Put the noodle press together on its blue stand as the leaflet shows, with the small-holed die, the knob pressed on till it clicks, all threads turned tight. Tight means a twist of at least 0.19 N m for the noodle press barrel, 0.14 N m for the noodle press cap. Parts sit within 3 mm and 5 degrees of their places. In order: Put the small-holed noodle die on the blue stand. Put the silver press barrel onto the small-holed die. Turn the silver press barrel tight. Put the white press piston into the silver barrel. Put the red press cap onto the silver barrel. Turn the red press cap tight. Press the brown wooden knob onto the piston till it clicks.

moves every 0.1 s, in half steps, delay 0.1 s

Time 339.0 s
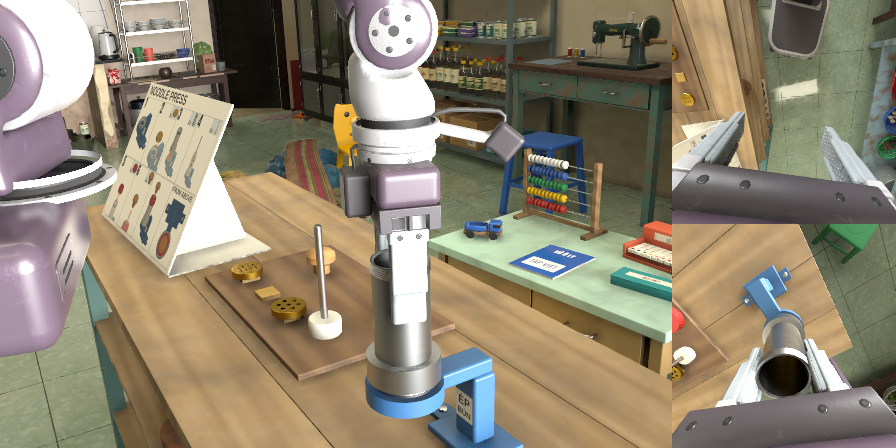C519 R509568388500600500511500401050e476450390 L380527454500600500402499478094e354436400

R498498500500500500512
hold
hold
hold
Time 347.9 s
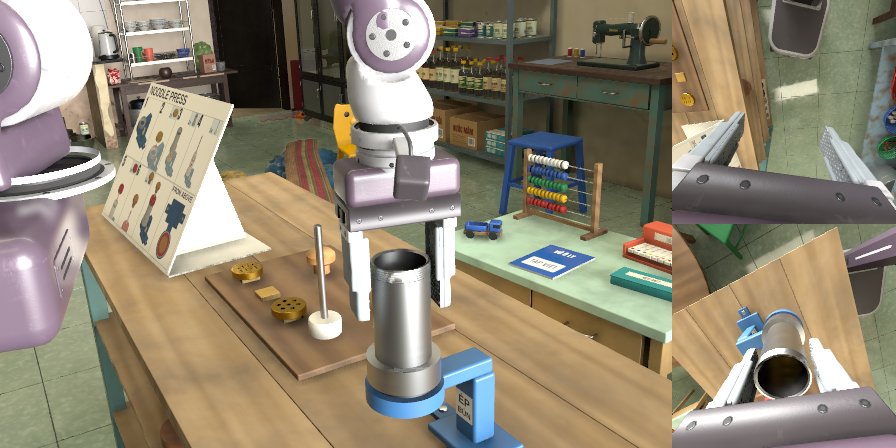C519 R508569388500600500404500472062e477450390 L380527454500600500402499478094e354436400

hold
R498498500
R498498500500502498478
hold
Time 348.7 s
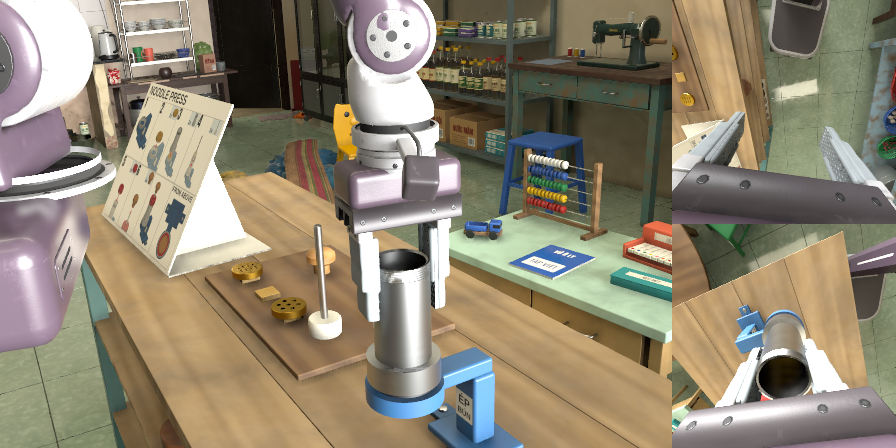C519 R509569388500600500402500479050e477450390 L380527454500600500402499478094e354436400

R496498499500598500500
R496498499500606500500
R496498499500608500500
R496498499500610500500
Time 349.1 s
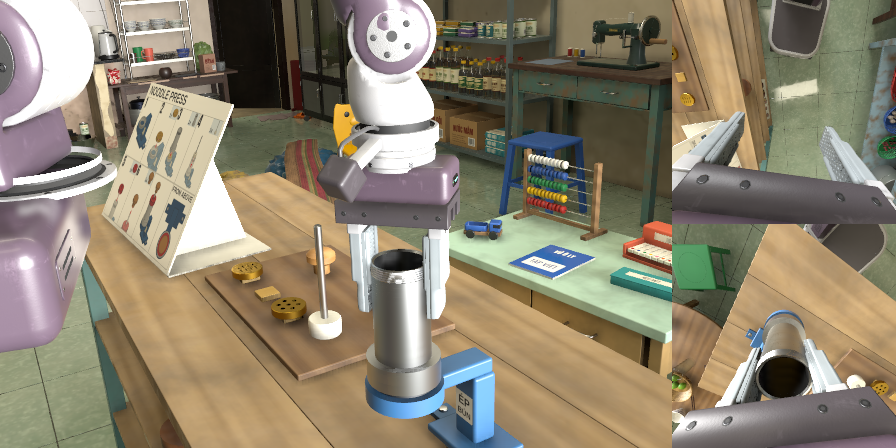C519 R509569388500600500416500555050e477450390 L380527454499600500402499478094e354436400

R496498499500610500500
R496498499500608500500
R496498501500608500500
R496496501500608500500
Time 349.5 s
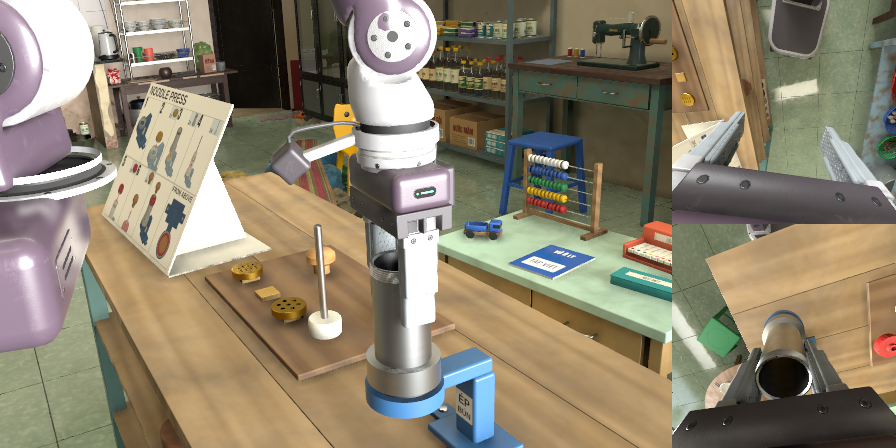C519 R509569388500600500485500599050e477450390 L380527454500600500402499478094e354436400

R496496501500608500500
R496496501500610500500
R496496501500610500500
R496496501500608500500
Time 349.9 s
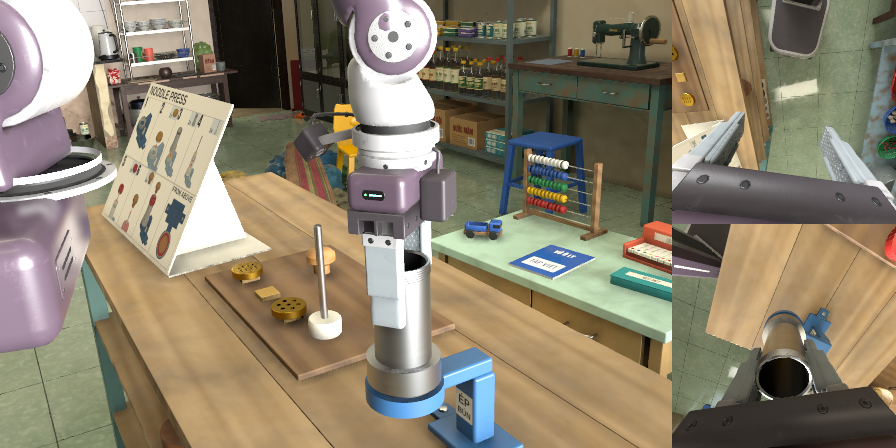C519 R509569388500600500564500577050e477450390 L380527454500600500402499478094e354436400

R496496501500608500500
R496496501500608500500
R496496501500608500500
R496496501500608500500
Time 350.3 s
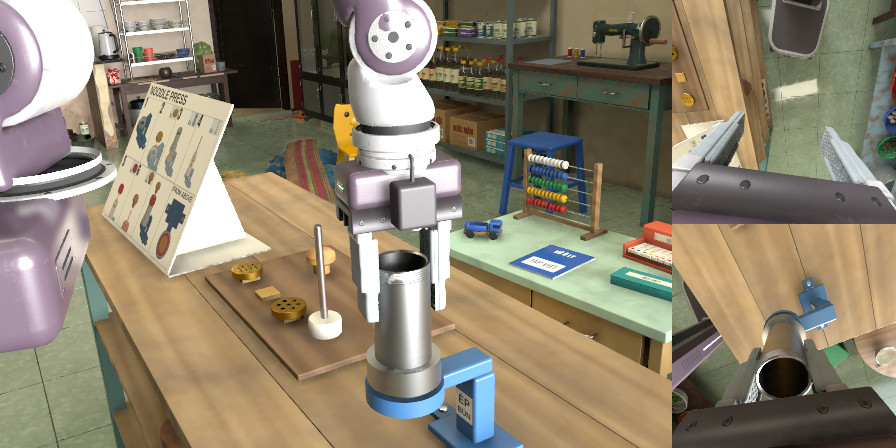C519 R509569388500600500600500505050e477450390 L380527454500600500402499478094e354436400

R496496501500608500500
R496496501500608500500
R496496501500610500500
R496496501500610500500
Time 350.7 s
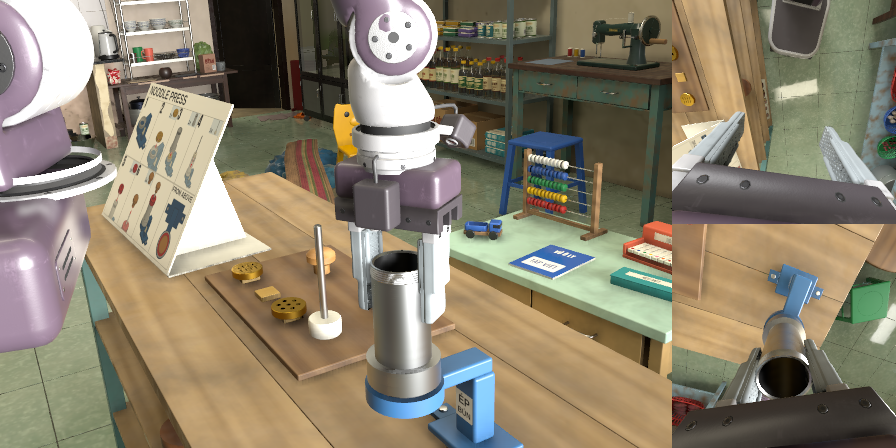C519 R509569388500600500570500429050e477450390 L380527454499600500402499478094e354436400

R496496501500584500500e508496498 Le500502502
R496496501500538500500
hold
hold
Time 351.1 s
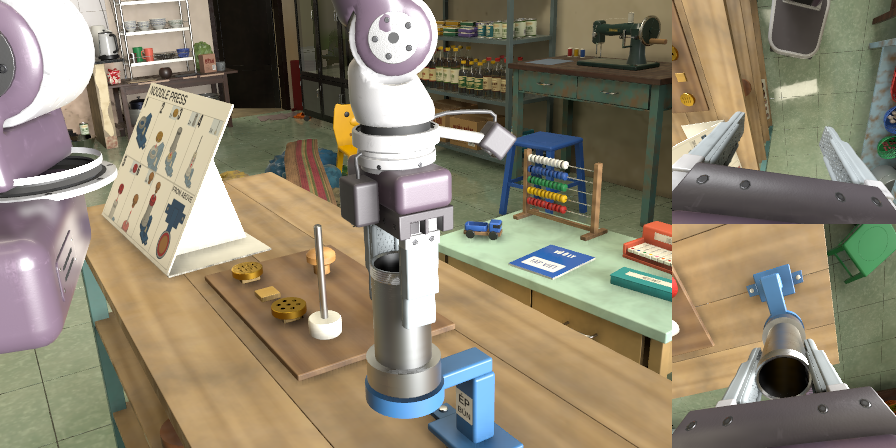C519 R509569388500600500539500408050e478450390 L380527454500600500402499478094e354436400

R496496501500500500513
hold
hold
hold
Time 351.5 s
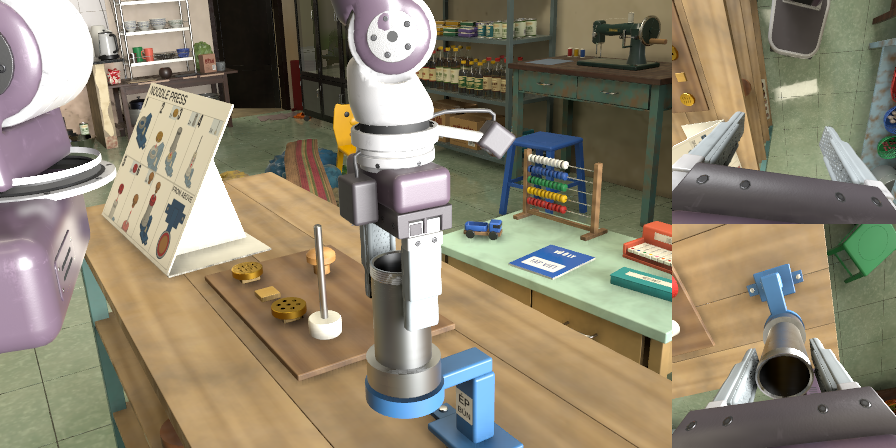C519 R508569388500600500539500408063e478450390 L380527454500600500402500478094e354436400

R500498500500492500500
R500498498500454500500
R498498498500412500500
R498498500502394500500
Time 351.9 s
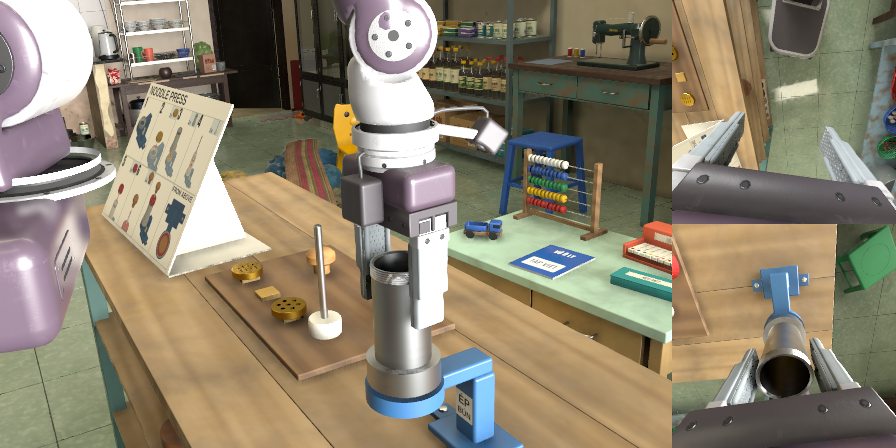C519 R508569388500600500568500427063e478450390 L380527454500600500402499478094e354436400

R498498500502392500500
R498498498500392500500
R498498498500390500500
R498498500500390500500
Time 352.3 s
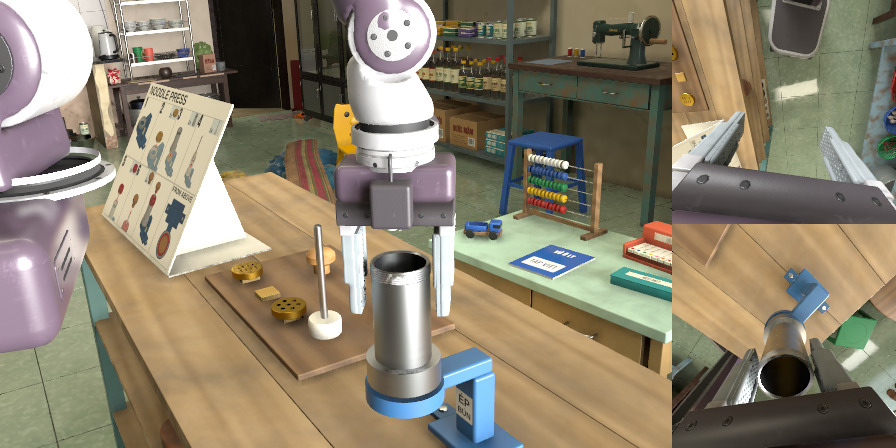C519 R508569388500600500600500502063e477450390 L380527454500600500402499478094e354436400

R498498500500392500500
R498498498500392500500
R498498498500392500500
R498498498500392500500
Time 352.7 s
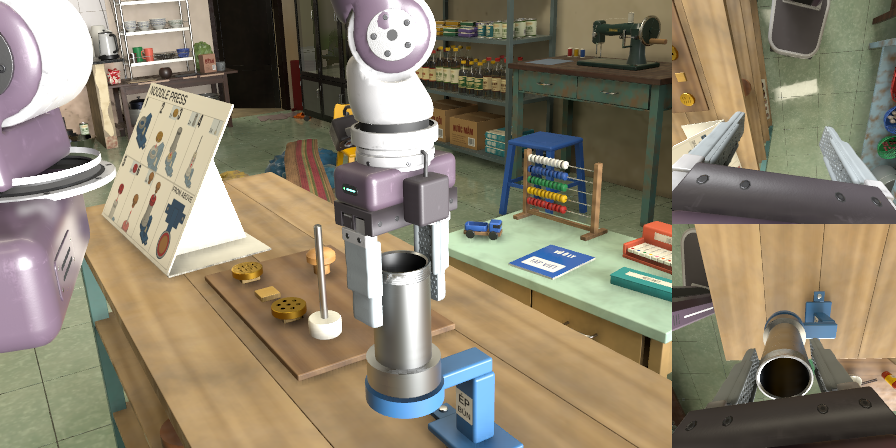C519 R508569388500600500566500575063e477450390 L380527454500600500402499478094e354436400

R498498500500392500500
R498498500500392500500
R498500500500392500500
R498500498500390500500
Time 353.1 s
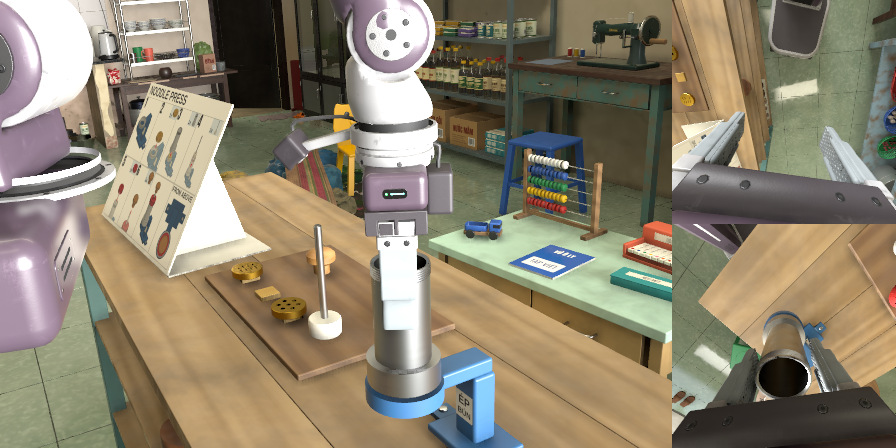C519 R508569388500600500489500599063e477450390 L380527454500600500402499478094e354436400

R500498498500390500500
R500498500500392500500
R498498500500392500500
R498498498500392500500
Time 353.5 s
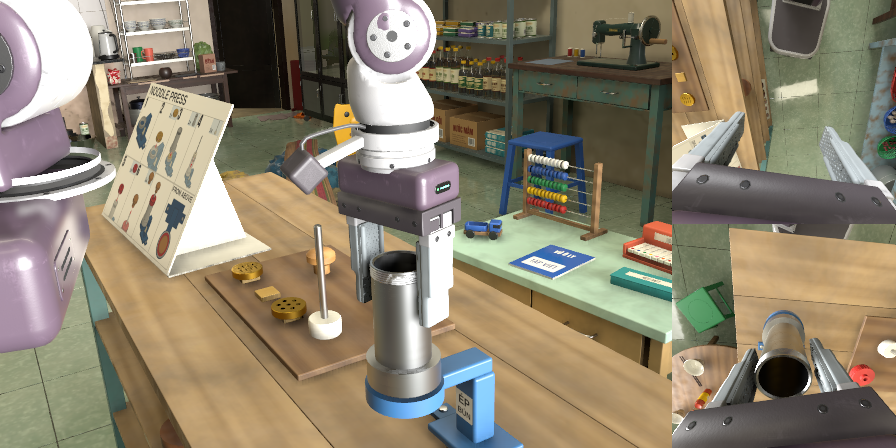C519 R509569388500600500418500558063e477450390 L380527454500600500402499478094e354436400

R498498498500398500500
R498500500500422500500
R498500500500450498500
R498500498500476498500
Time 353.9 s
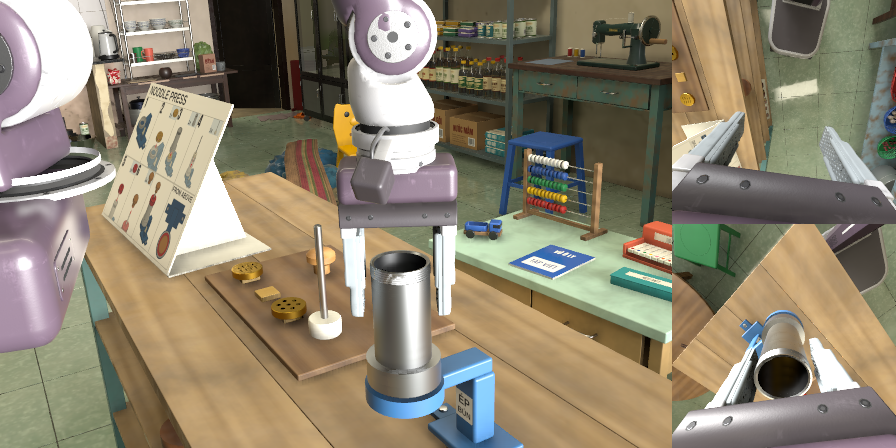C519 R509569388500600500400500501063e477450390 L380527454500600500402499478094e354436400

hold
hold
R498498500500500500477
hold
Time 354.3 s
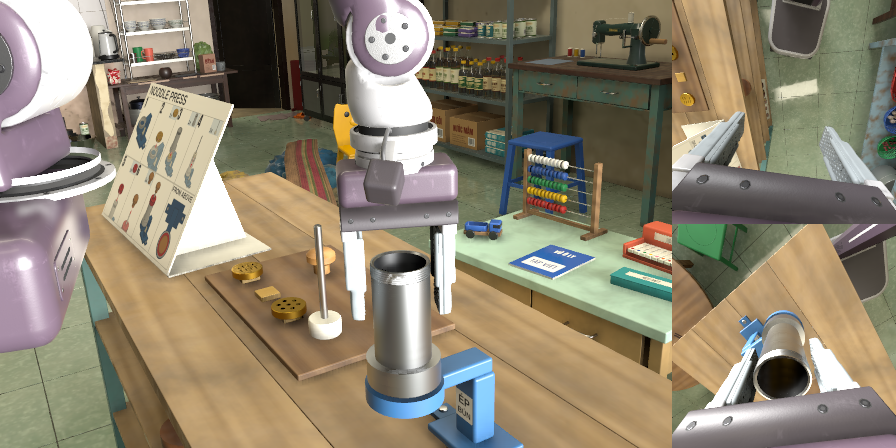C519 R509570388501600500400501498050e478450390 L380527454500600500402499478094e354436400

hold
hold
R496498501500508500500
R496498501500548500500
R496498501500588500500
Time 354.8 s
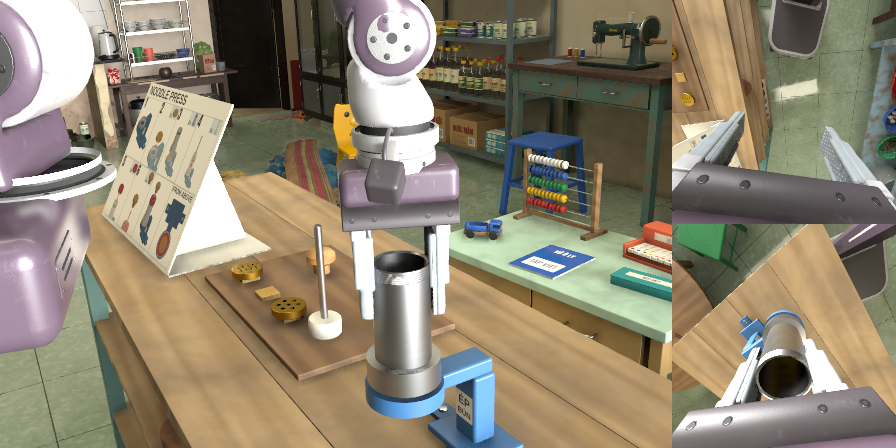C519 R509570388500600500400500505050e477450390 L380527454500600500402499478094e354436400

R496498501500606500500
R496498501500610500500
R496498501500610500500
R496498501500610500500
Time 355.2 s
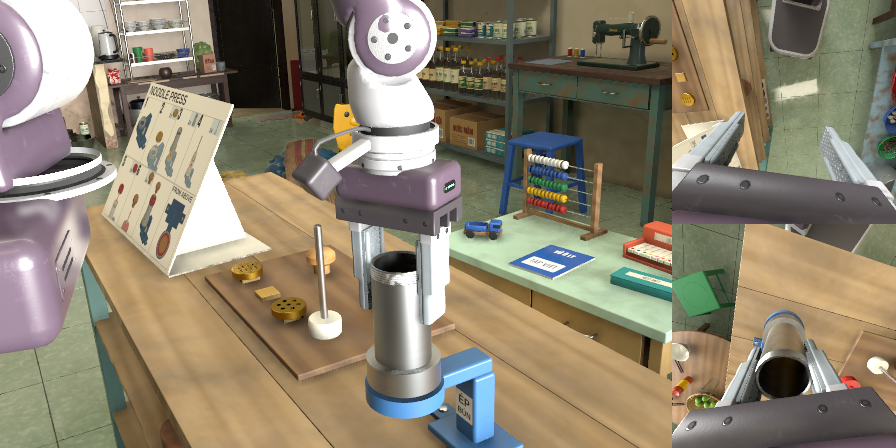C519 R509570388500600500434500575050e478450390 L380527454500600500402499478094e354436400

R496498501500610500500
R496496501500610500500
R496496501500610500500
R496496501500610500500
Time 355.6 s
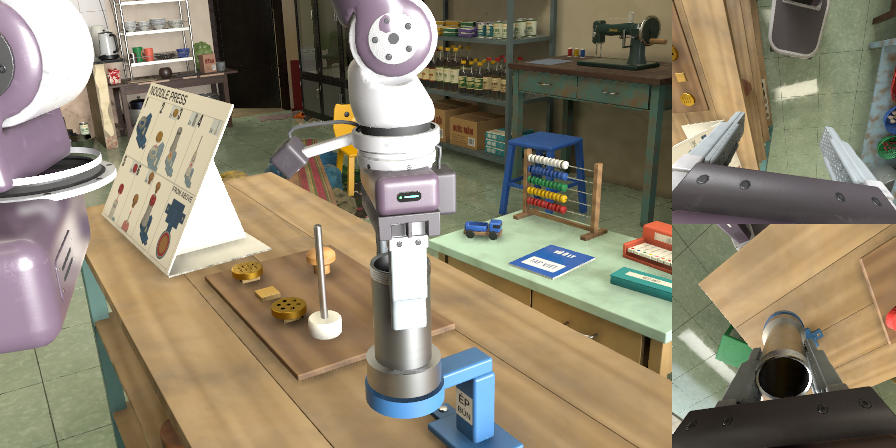C519 R509570388500600500512500599050e477450390 L380527454499600500402499478094e354436400

R496496501500610500500
R496496501500610500500
R496496501500610500500
R496496501500612500500
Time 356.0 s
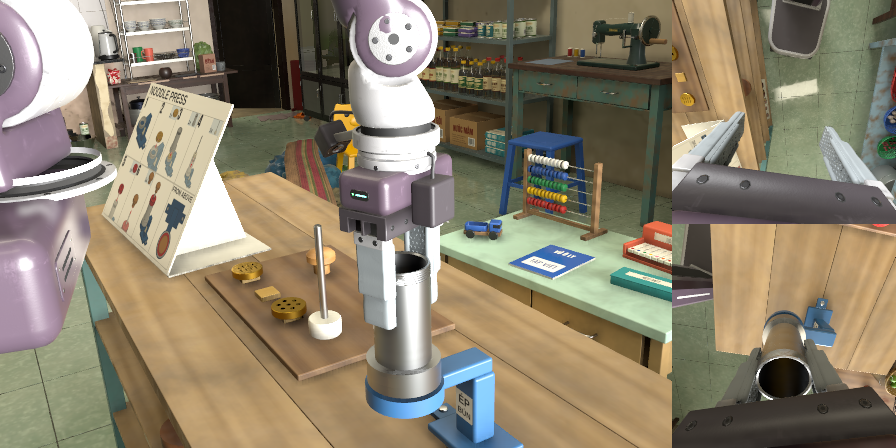C519 R509570388500600500581500558050e477450390 L380527454500600500402499478094e354436400

R496496501500610500500
R496496501500608500500
R496496501500610500500
R496496501500610500500
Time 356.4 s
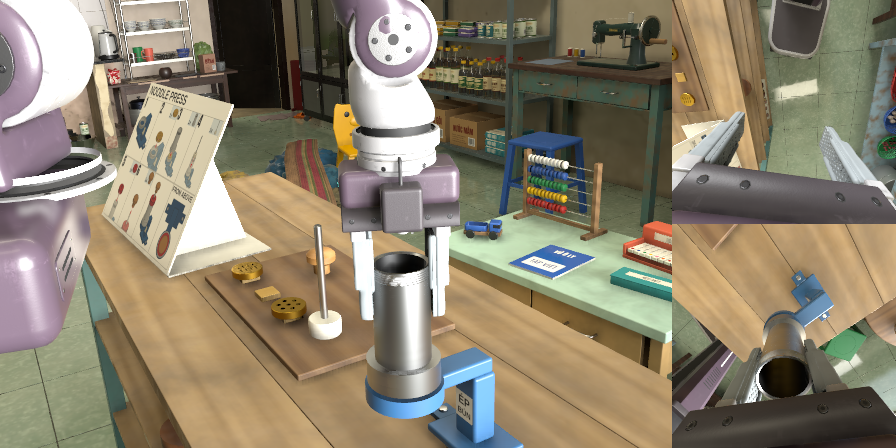C519 R509570388500600500598500478050e477450390 L380527454500600500402499478094e354436400

R496496501500610500500
R496496501500610500500
R496496501500610500500
R496496501500604500500
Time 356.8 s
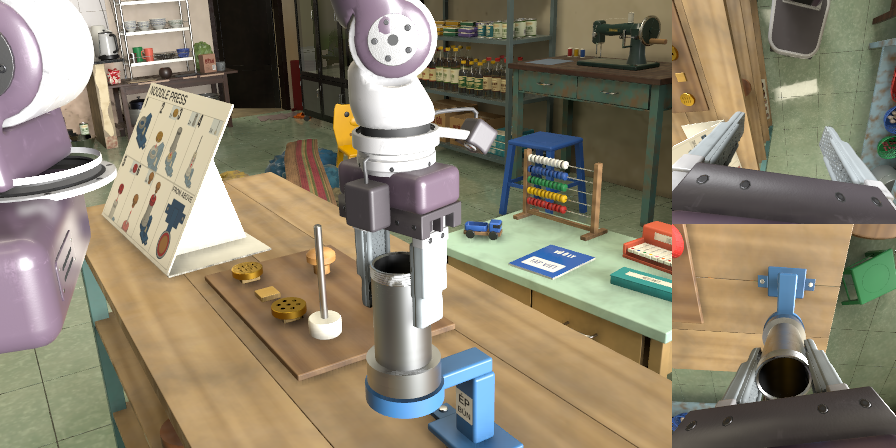C519 R509570388500600500550500413050e477450390 L380527454500600500402499478094e354436400

R496496501500566500500
R496496501500528502500
hold
hold
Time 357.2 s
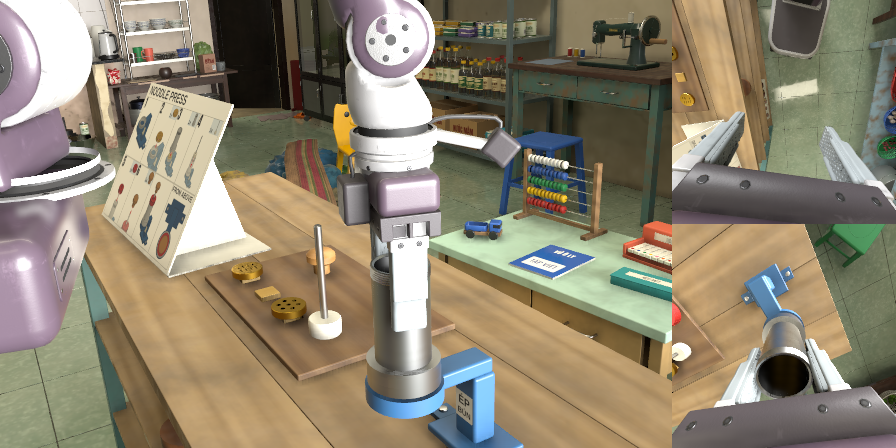C519 R508570388499600500516500401052e478450390 L380527454500600500402500478094e354436400

R502496500500508500517
hold
hold
R498498500
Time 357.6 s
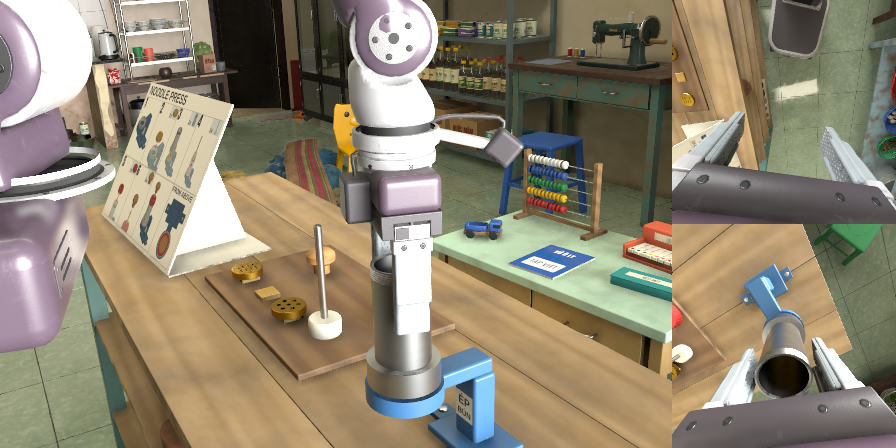C519 R509569388499600500513500401069e478450390 L380527454500600500402499478094e354436400

R496494501502500500500
R496474499502490498500
R498452498500480498500
R498436500500472500500
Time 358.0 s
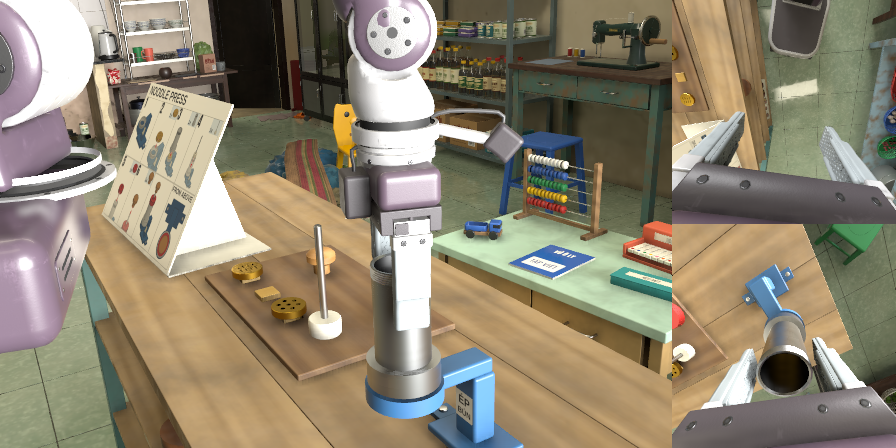C519 R508566388500600501518500402069e473447390 L380527454499600500402499478094e354436400

R497432505500470502500
R494444518500468502500
R489460535500466500500
R482480561500464500500
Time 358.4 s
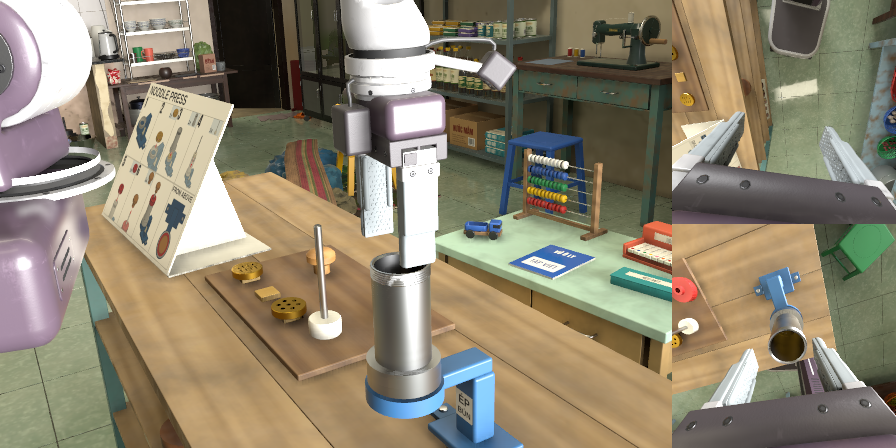C519 R508553391500600500541500409069e464441392 L380527454500600500402499478094e354436400

R473496583500464502500
R469510595500462502500
R468518599500462500467
R468524599502462500500
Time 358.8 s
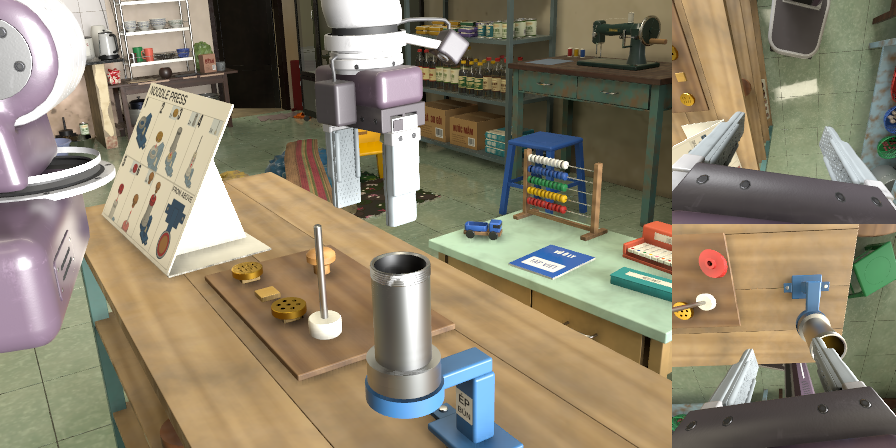C519 R503553409500600499565499424067e462441401 L380527454499600500402499478094e354436400

R467528597504462501500
R469532595502464502500
R469532596502464502500
R469532595504464501500
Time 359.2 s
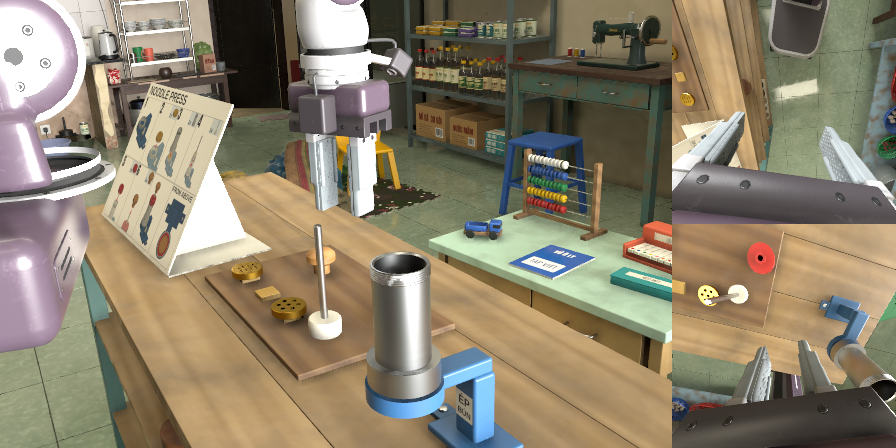C519 R496560430500600498583499445036e464445414 L380527454499600500402499478094e354436400

R470530590504464501500
R474526579504466499500
R477522564502470500500
R483514545502472502500
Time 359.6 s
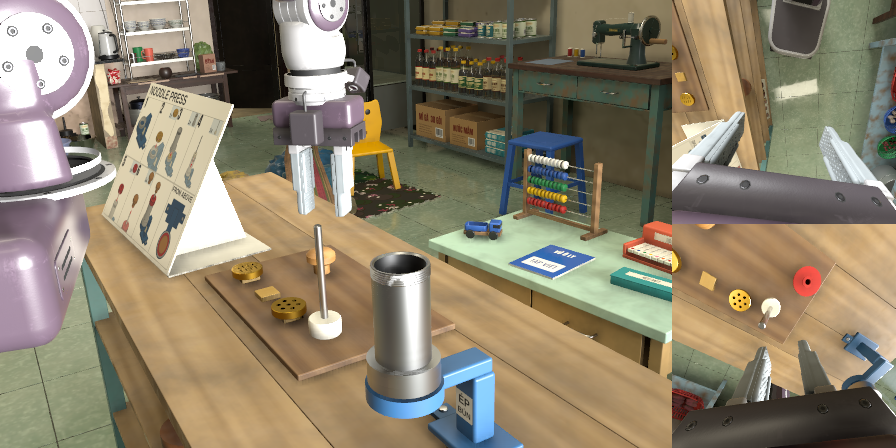C519 R491566449500600499595499468036e465450425 L380527455500600500402499478094e354436400

R489508527502474502500
R494504511
R497500503502496500500
R498498498
